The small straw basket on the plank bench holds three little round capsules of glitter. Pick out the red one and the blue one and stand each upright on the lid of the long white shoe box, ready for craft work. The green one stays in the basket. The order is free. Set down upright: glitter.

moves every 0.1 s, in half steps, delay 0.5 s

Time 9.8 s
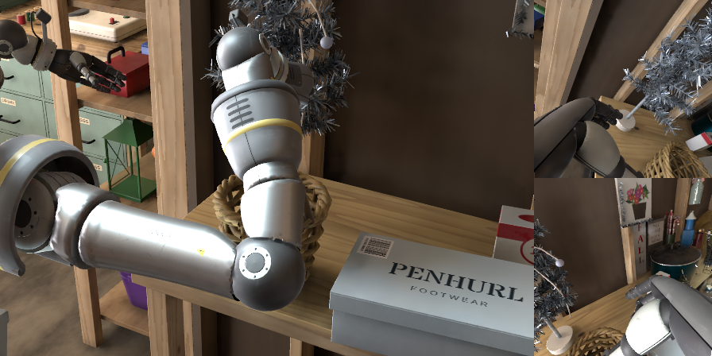C528 R507624555479574564597507524061t513489603i513589604m505537563r491533556l482532550e503634455 L425642615581538455465471411080t513510603i518411604m503411605r489410602l476412586e320671607

R495590535468502500500e488436572
R499582524471504498500e485446569
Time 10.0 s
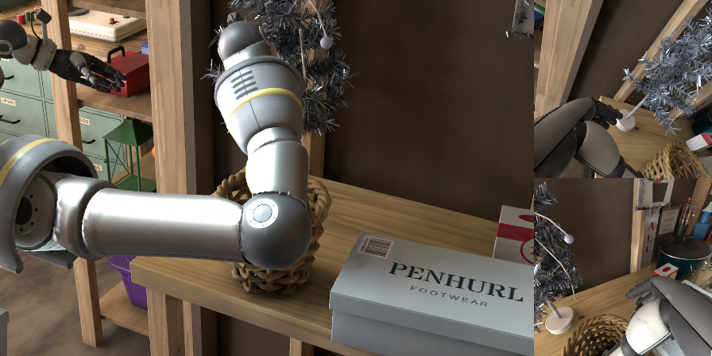C528 R504634564474582551596514526061t513489603i513589604m505537563r491533556l482532550e505625462 L424643615581538455465471411080t513510603i518411604m503411605r489410602l476412586e320671607

R502572516475504497500e485456563
R505562509479504497500e484464557
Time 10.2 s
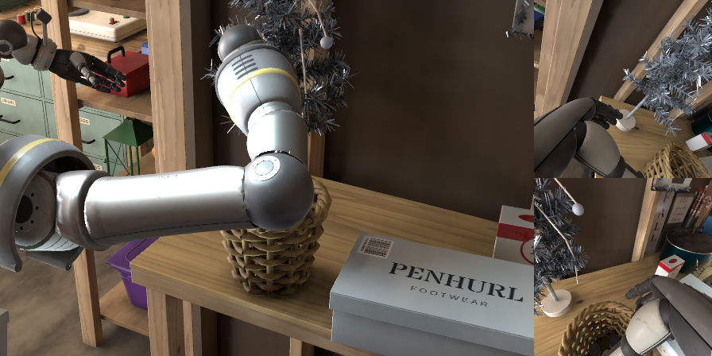C528 R502644571473588539595519525061t513489603i513589604m505537563r491533556l482532550e504615470 L425643615581538455465471411080t513510603i518411604m503411605r489410602l476412586e320671607

R507550505481504497500e485472551
R508540501485504496500e486478542
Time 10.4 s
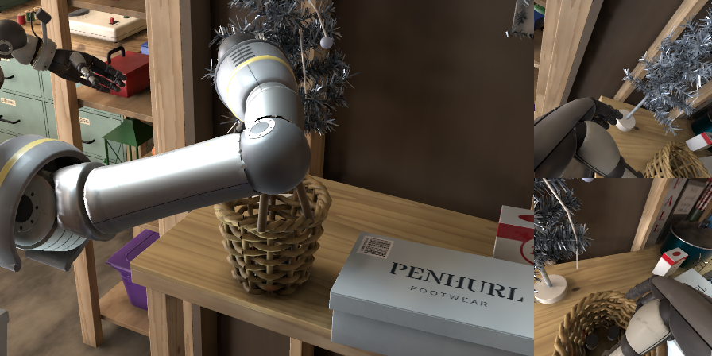C528 R502654575472592528595522522061t513489603i513589604m505537563r491533556l482532550e503608478 L424642615581538455465471411080t513510603i518411604m503411605r489410602l476412586e320671607

R508530501489504495500e488484532
R506520499494502497500e491490523
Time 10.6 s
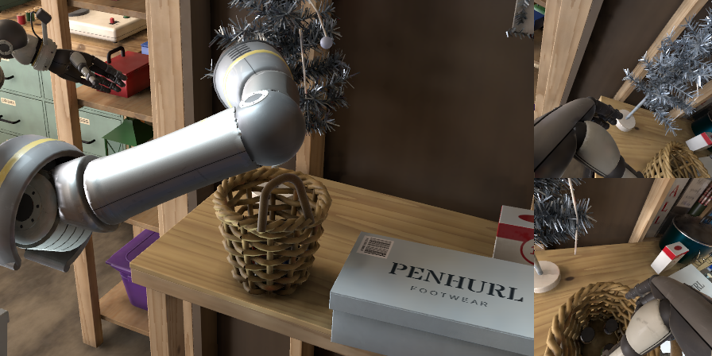C528 R502662576473594520596523518061t513489603i513589604m505537563r491533556l482532550e501603485 L424642615581538455465471411080t513510603i518411604m503411605r489410602l476412586e320671607

R502510500496502499500
hold
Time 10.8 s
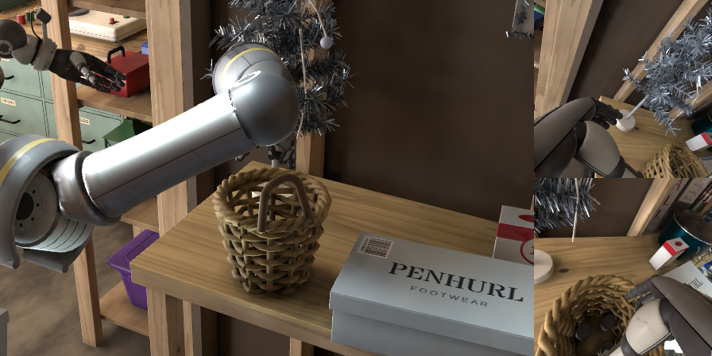C528 R503669577475596512596523514061t513489603i513589604m505537563r491533556l482532550e500600490 L424642615581538455465471411080t513510603i518411604m503411605r489410602l476412586e320671607

R500500500
hold
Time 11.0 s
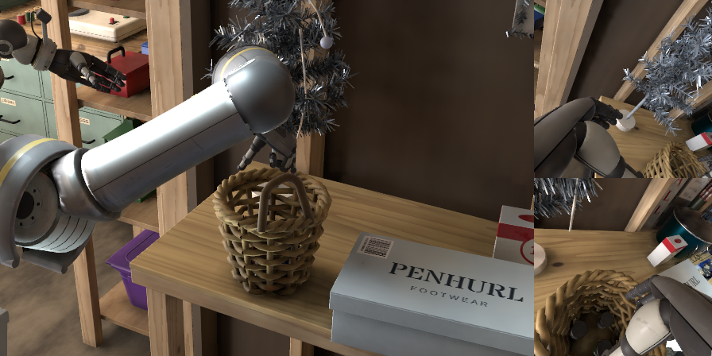C528 R504672577477597509597522512061t513489603i513589604m505537563r491533556l482532550e498598494 L424643615581538455465471411080t513510603i518411604m503411605r489410602l476412586e320671607

hold
R498522502t500502501i500498501
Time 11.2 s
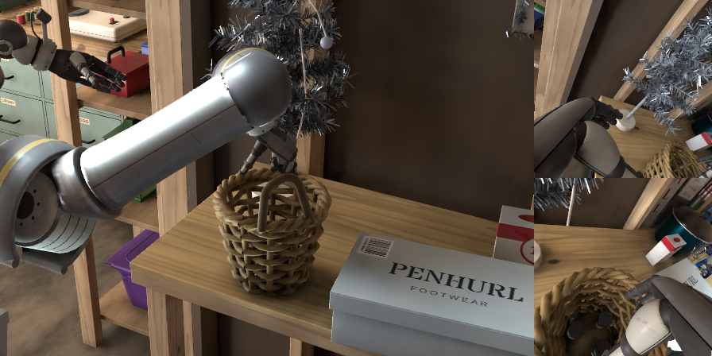C528 R504673577477597508597522511061t513489603i513589604m505537563r491533556l482532550e498598495 L424642615581538455465471411080t513510603i518411604m503411605r489410602l476412586e320671607

R499546504t500506501i500495501
R501562506t500509501i500492501
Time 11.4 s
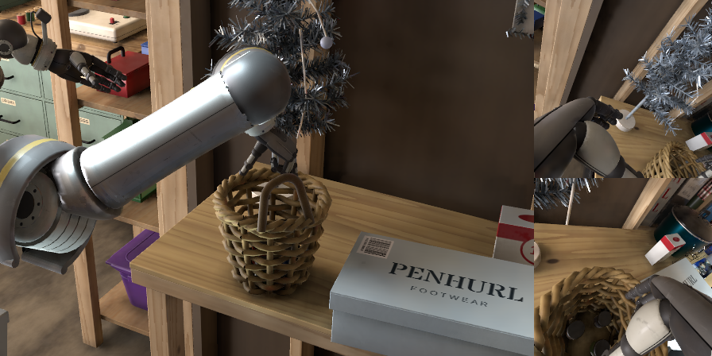C528 R504673577477597508597522511061t513489603i513589604m505537563r491533556l482532550e498598496 L424642615581538455465471411080t513510603i518411604m503411605r489410602l476412586e320671607

R501564506t500511501i500490501
R499564506t500509500i500492499
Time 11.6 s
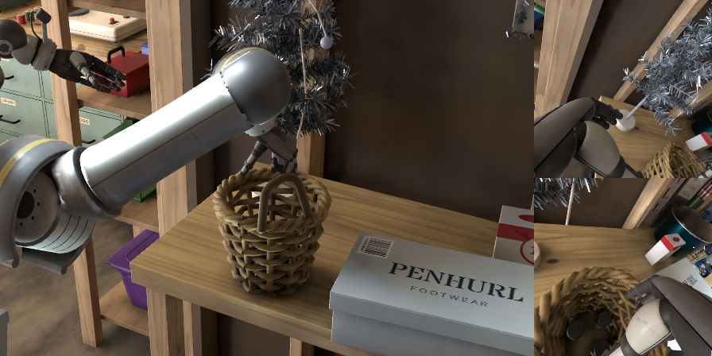C528 R504673577477597508597522511061t513489603i513589604m505537563r491533556l482532550e498598496 L424642615581538455465471411080t513510603i518411604m503411605r489410602l476412586e320671607

R497564506t500506499
R495566509t500505499
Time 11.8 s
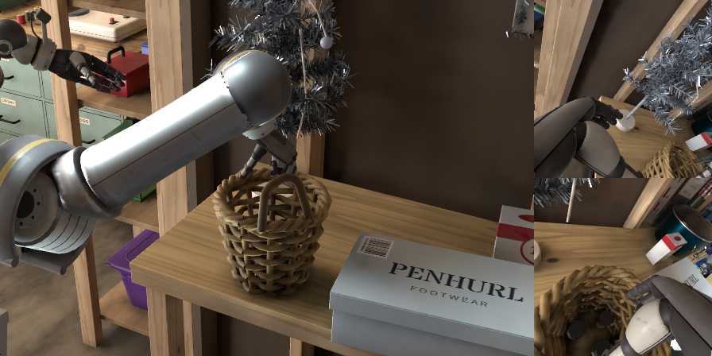C528 R504678577477597508597522511058t513491604i513587605m505537563r491533556l482532550e498599498 L424642615581538455465471411080t513510603i518411604m503411605r489410602l476412586e320671607

R495564511t500502500i500502499
R494562513t500504500i500498500
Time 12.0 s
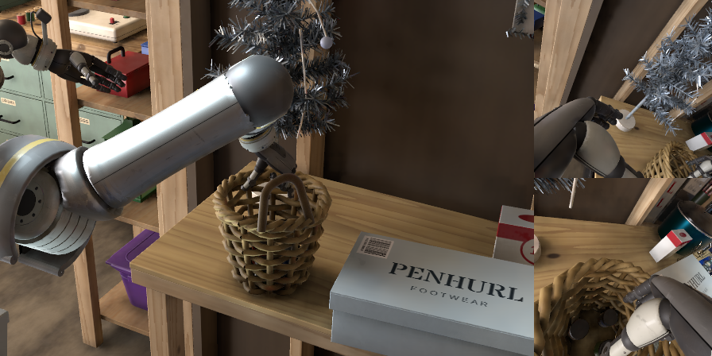C528 R504686578477597508597522511044t513500606i513576607m505537563r491533556l482532550e499601501 L425643615581538455465471411080t513510603i518411604m503411605r489410602l476412586e320671607

R494560513t500503500i500494500
R493554511t501516499i501481499m500500498r500500498l501501498
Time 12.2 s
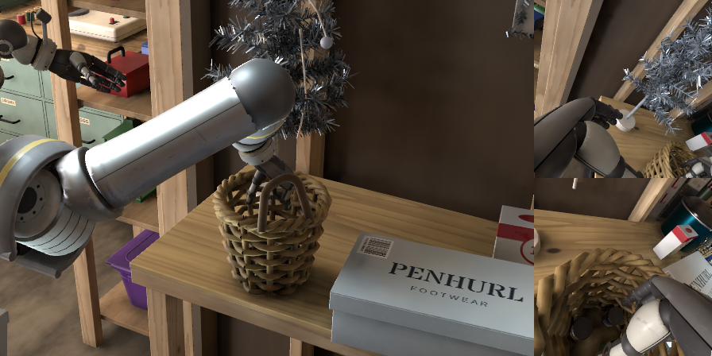C528 R503693579477597508597522511039t513503605i513573606m505537563r491533556l482532550e499604504 L424642615581538455465471411080t513510603i518411604m503411605r489410602l476412586e320671607

R493546509t499500500i500499500m499500500r500501500l501500500
R493540509t499498500i499504500m500500501
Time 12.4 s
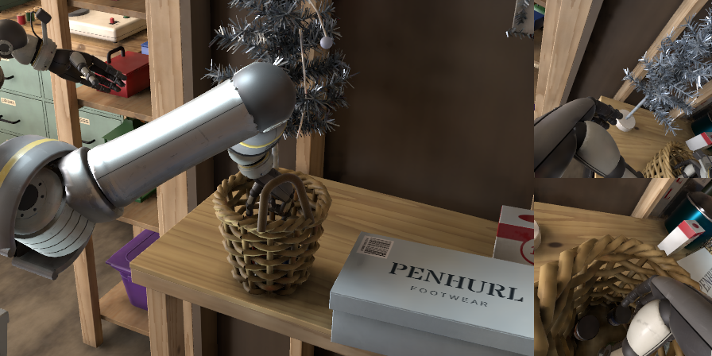C528 R503699579477597508597522511038t513505605i513574605m505537563r491533556l482532550e500607508 L425642615581538455465471411080t513510603i518411604m503411605r489410602l476412586e320671607

R495534509m500500501l500500501
R499520504
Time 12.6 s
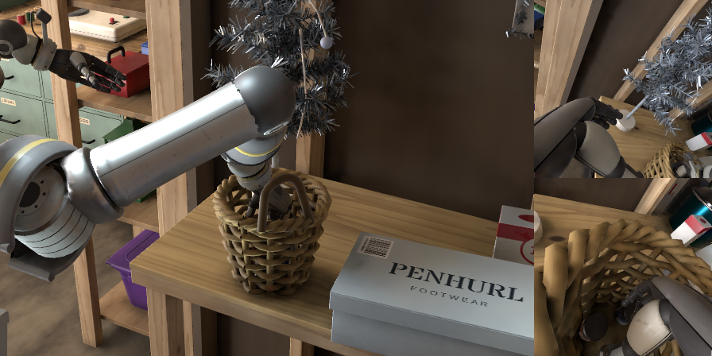C528 R502705581477597508597522511035t513507605i513572605m505537563r491533556l482532550e500610512 L424642615581538455465471411080t513510603i518411604m503411605r489410602l476412586e320671608

hold
hold
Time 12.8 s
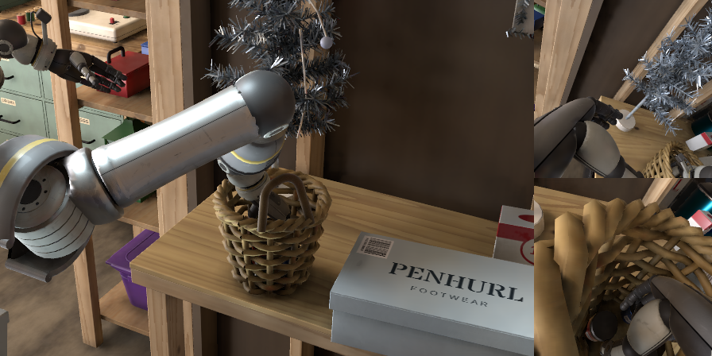C528 R502710582477597508597522511023t513514605i514562605m505537561r491533555l482533549e500612515 L425642615581538455465471411080t513510603i518411604m503411605r489410602l476412586e320671607

hold
R500500500500498500500t500502500i500498500
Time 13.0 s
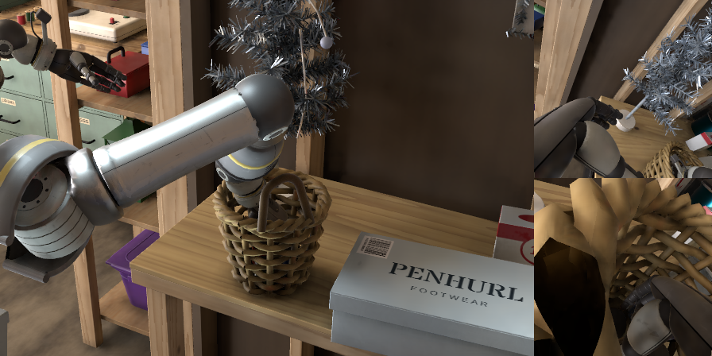C528 R501715583477597508597522511033t512508605i512570605m505537563r491534556l482533550e500614518 L424642615581538455465471411080t513510603i518411604m503411605r489410602l476412586e320671607

Rt500505500i500495500
hold
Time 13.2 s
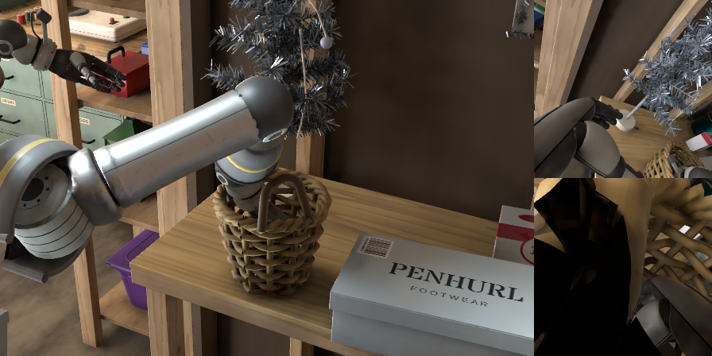C528 R501715583477597508597522511033t512508605i512571605m505537563r491534556l482533550e500615518 L425642615581538455465471411080t513510603i518411604m503411605r489410602l476412586e320671607

Rt500504500i500495500
Rt500504500i500495500
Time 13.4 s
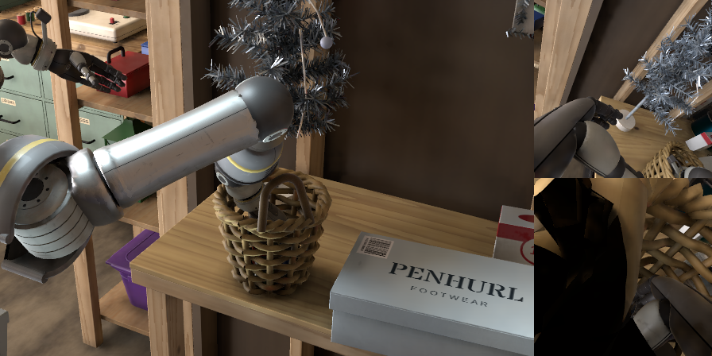C528 R501715583477597508597522512033t512508605i512571605m505537563r491534556l482533550e500615518 L424642615581538455465471411080t513510603i518411604m503411605r489410602l476412586e320671607

Rt500504500i500495500
Rt500504500i500495500
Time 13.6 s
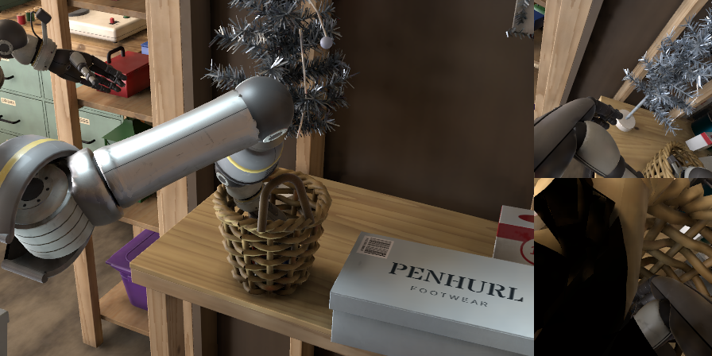C528 R501715583477597508597522512029t512511605i512568605m505537563r491534556l482533550e500615518 L424642615581538455465471411080t513510603i518411604m503411605r489410602l476412586e320671607

Rt501500500i500499500
Rt501505499i501495499m500500499r500500499l500500499
